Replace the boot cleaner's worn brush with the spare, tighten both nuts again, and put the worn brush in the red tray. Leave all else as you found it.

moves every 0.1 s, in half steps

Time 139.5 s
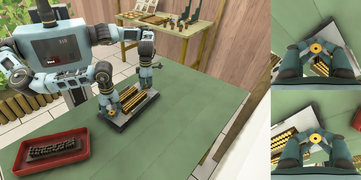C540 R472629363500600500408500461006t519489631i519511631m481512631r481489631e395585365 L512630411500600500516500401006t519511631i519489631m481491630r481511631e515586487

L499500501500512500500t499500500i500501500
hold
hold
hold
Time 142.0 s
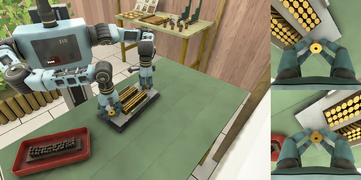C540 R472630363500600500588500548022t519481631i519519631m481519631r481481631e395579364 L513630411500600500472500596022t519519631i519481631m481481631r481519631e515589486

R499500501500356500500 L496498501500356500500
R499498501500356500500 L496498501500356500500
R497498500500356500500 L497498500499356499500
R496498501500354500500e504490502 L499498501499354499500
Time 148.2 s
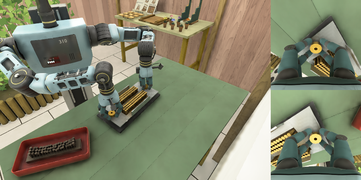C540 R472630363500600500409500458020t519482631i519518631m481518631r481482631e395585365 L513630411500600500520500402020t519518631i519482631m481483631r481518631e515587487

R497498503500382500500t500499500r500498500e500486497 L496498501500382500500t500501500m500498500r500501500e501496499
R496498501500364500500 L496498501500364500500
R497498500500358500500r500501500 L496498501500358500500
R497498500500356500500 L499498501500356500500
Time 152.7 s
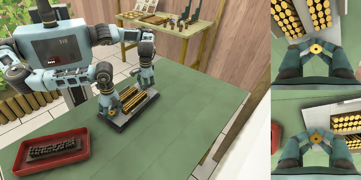C540 R472630363500600500575500566005t519490630i519511631m481512631r481489631e395579364 L513630411500600500448500586000t519507628i519492629m481493629r481508629e515589486

R497498500501646499500m500492497 L497496503501646501500t499494497i500514492m500513493r500485492
R497498500500646500500i500494498 L497496503501646501500i500514493r500486493
R497498500500646500500 L499496501500646500500i500513493m500512493
R496498498500646500500t500504498i500493497r500508497e503504503 L499496501500646500500e501494501
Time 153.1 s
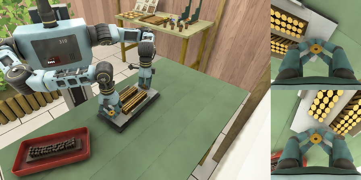C540 R472630363500600500598500478005t519490630i519511630m481511631r481488631e395580364 L513630411500600500539500592000t519507628i519492629m481492629r481508629e515589487

R496498498499646499500 L499496501500646500500t499495498m500512494
R496498498499646499500 L499496501500644500500
R494498500500642500500t499505498i500493497m500492496 L499496501500642500500
R496498501500626500500t499506498i500492497m500490496r500509496 L497496503500630500500e501492501
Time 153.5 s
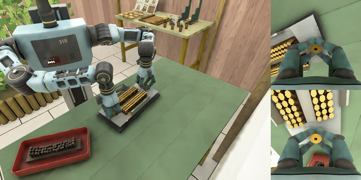C540 R472630363500600500550500413004t519489630i519509630m481511631r481489630e395582364 L513630411500600500594500534000t520506628i519491629m481493628r481508629e515588487

R494498500500606500500t499507497i500492497m500488495r500509496 L497496503501610499500
R496498501500568500500 L497496503501574499500i500513494m500510495r500487494
R494498500500536500500 Lt499497498r500488494
Li500512494m500509495
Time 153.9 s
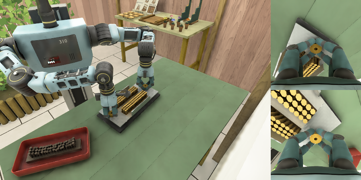C540 R472630363500600500505500400003t519489630i519509630m481511631r481490630e395583365 L513630411500600501599500485000t520506628i519491629m481493628r481509629e515587487

Lt499498499i500512495m500508496r500489495
Rt500508497 Lr500488494
Ri500492496r500510496 Lt499497498i500513493m500510495r500487493
R496498501499524499500e501494499 L499496501500526500500
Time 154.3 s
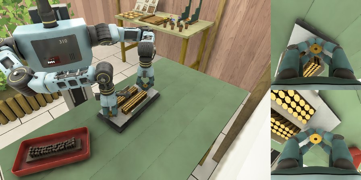C540 R472630363500600500503500400002t519490630i519508630m481511631r481490630e395583365 L512631411500600501599500483000t520506628i519491629m481494628r481509629e515587487

R496498501499568499500 L499496501500568500500
R496498501500584500500 L499496501500584500500
R496496501500562500500t499504499i500495498m500490496r500507497 L499496501500564500500t498495498i500517492m500512494r500483492
R496496501500532500500t499503499i500497499m500493497r500504498 Lt498495498i500518491m500512493r500482491
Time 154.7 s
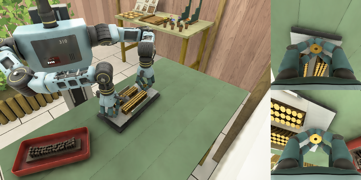C540 R472631363500600500466500406000t519491630i519506629m481509630r481493629e395583365 L512631411500600501586501448000t520504627i519490629m481496627r481509629e515587487

Rt499502500i500499500m500495498r500502499
Rt500501500i500500501m500496499r500501500 Lt498497499i500517492m500509495r500484492
Ri500502501m500497499r500499500 Lt498499499i500515493m500506496r500486493
R496496501500508500500t499500500m500499500 Lt498500500i500513494m500504498r500487494
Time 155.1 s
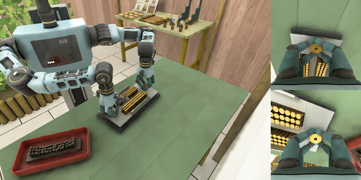C540 R472630363500600500463500407000t519491630i519506629m481510631r481492630e395583365 L512630411500600501584501446000t521504627i519489630m481497627r481509629e515587487

R496498501500546500500t499500500i500503501r500499501 Li500512495m500503498r500489495
R496498501500582500500r500498501 Lt497501500
R496498501500576500500i500504501m500499500 Li500512495m500502498
R496498501500548500500 Li500511495m500502499r500490496
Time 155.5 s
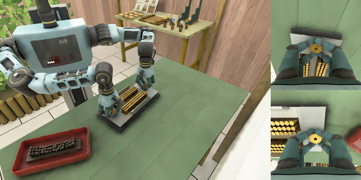C540 R472630363500600500433500425000t518489631i519505629m481511631r481494629e395584365 L512630411500600501584501446000t521504627i519489630m481497627r481510629e515587486

Rt500501500
Rt500502500 Li500512495r500489495
Ri500506502r500495501
hold
L499498501500500500500
Rr500495502
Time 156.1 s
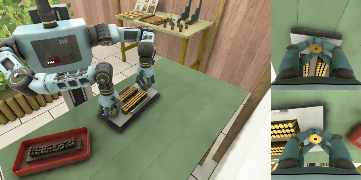C540 R472631363500600500430500429000t519489631i519504629m481511631r481494629e395585365 L512630411500600501584501446000t521504627i519489630m481497627r481510630e515587487

hold
hold
L499498501500500500500
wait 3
R499496501500486500500i500504501r500496501 L499498501499488499500t499501500i500511495r500490495
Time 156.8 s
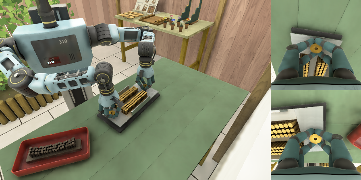C540 R472631363500600500430500429000t519489631i519504629m481511631r481494629e395585365 L512630411499600501585501447000t521505627i519489630m481497627r481510630e515587486

R497496500500470500500t500501500i500501501m500499500r500499501 L500496503499472499500t499506502i500504498m500496501r500496498
R497496500500462500500t500498500i500501500m500502500r500499500 L500496503499462499500t499514503i500494500m500486503r500507500
R497494503500464500500t500496500i500503500m500504500r500497500 L500494503500462497500t499518503i500487501m500480504r500514501
R497494503499470499500t500493500i500506500m500507500r500495499 L500494503501468499500t499518503i500485502m500479504r500515502
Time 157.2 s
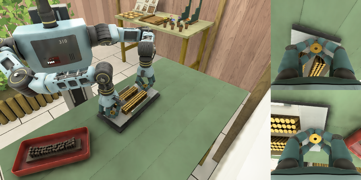C540 R472630363500600500442500418001t519489631i519506629m481511631r481492630e395584365 L512630411500600500592500460008t521511629i519487630m481493628r481512630e515588487

R497492503499478499500t500484500i500518501m500516500r500484500 L497494503500476500500t498511501i500488501m500480503
Rt499484499i500521501m500516499r500481500 Lt498504501i500495501m500492501r500505501
R496494501500494500500t500492500i500521501m500509500r500483501 Lt499500500i500499500m500499500
R497498500t500500499i500508501m500502500r500494501
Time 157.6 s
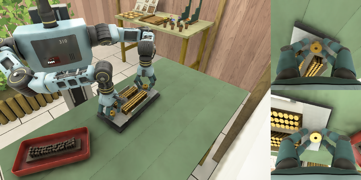C540 R472629363500600500453500412037t518472631i519525630m481526631r481475630e395584365 L512630412500600500596500472035t519526631i519475631m481473631r481525631e515588487

Rt500503500i500500501r500500501
Rr500503500 L499498501
Ri500497500r500502500
R497492503t500487500i500512500m500513500r500488500 L499494501500496500500t500512500i500488500m500488500r500512500
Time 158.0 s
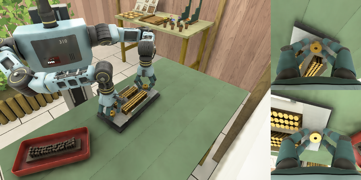C540 R472630363500600500453500412034t519475631i519526631m481525631r481475631e395584365 L512630411500600500596500472034t519525631i519475631m481475631r481525631e515588487

R497480503500496500500t500476500i500523500m500524500r500477500 L499490501500490500500t500524500i500476500m500477500r500524500
R496460501499492499500r500478500e502474496 L497482500500478500500m500478500
R494440500499486496500t500484499e496454487 L497474500501462499500
R487428501495482488500t500494499r500491499 L497466500500446497500
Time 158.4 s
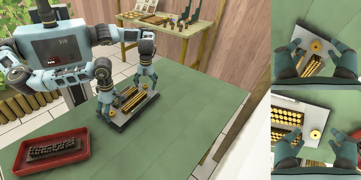C540 R472624363501600500457500410078t518452631i519546631m481547632r481456632e395580364 L513627412500600500598500483078t519547631i519454631m481457632r481546632e515588486

R475424499490478477500t500499500r500494499 L496456498499434499500m500492499
R462434497486476467500r500498500 L496446498497426497500m500491499
R455446495482474460500 L501442499494422497500m500490499
R453460497478474458500 L510440505492420494500m500498500
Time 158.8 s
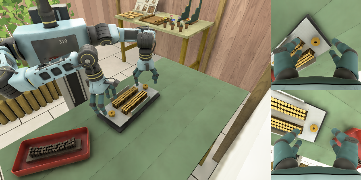C540 R468614363515599494467499406081t518451631i519548631m481549631r481451631e384578355 L513621411501600500599499517081t519549631i519452631m481451631r481548631e516587485

R455470501475474458500 L519442509486420488500m500501500e498500504
R456474502473474459500 L525444512482422487500
R455478501473474459500e409532469 L526450511478422485500
R455478498472476461500e410534477 L529456511475422485500e488510516
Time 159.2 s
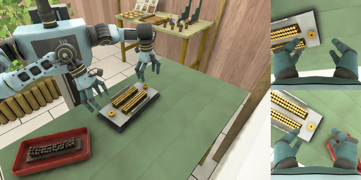C540 R461608362543589483482490402081t518451631i519548631m481549631r481451631e368582347 L517610413510599492577497563081t519549631i519451631m481451631r481548631e515588486

R455480498470476462500e409530483 L531462510472422485500e488508519
R456478500469478463500 L528466510472426488500e488508516
R457480501469482463500 L525470510473434492500e490512512
R462482500473486468500 L518476508476446495500e490512509
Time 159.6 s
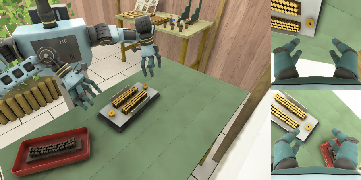C540 R454604361564573475491475404081t518451631i519548631m481549631r481451631e353586345 L522604414522596484544505590081t519549631i519451631m481451631r481548631e513590489

R470486500480490472500 L514482506482462495500
R480490499487494482500 L510488505487476495500
R490496501493496490500 L504492502493488498500
R496498501 L501496501
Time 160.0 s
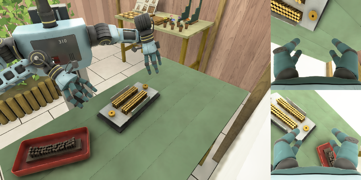C540 R451602361573562472492467406081t518451631i519548631m481549631r481451631e344589345 L525602415527594480527513595081t519549631i519451631m481451631r481548631e512592490

L499498501
hold
hold
hold
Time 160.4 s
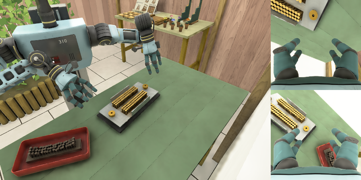C540 R451602361574562472492467406081t518451631i519548631m481549631r481451631e344589345 L525602415527594479526513596081t519549631i519451631m481451631r481548631e512592490

hold
hold
hold
hold
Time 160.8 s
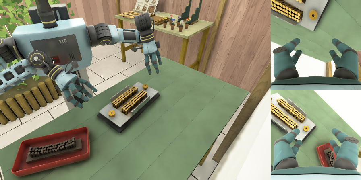C540 R451602361574562472492467406081t518451631i519548631m481549631r481451631e344589345 L525602415527594479527513595081t519549631i519451631m481451631r481548631e512592490

done
